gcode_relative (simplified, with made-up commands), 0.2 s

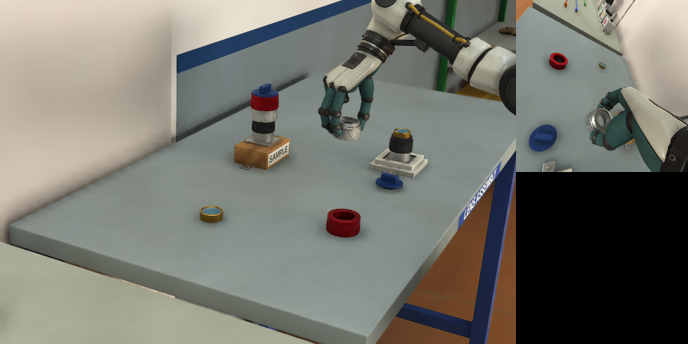R 605 -290 108, 0 0 -100, 46 89 0, 44, tips 15 17 124, 24 76 125, 6 76 125, -10 42 56, -22 41 51. Base. Camera 53 1069 575, 44 -82 -36, -87 -49 4

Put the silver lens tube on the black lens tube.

G91 G1 X-23.7 Y-48.2 Z11.8 A-0.1 B-0.2 C5.7 S29.1
M100 (ring) 0.1 1.1 -1.1
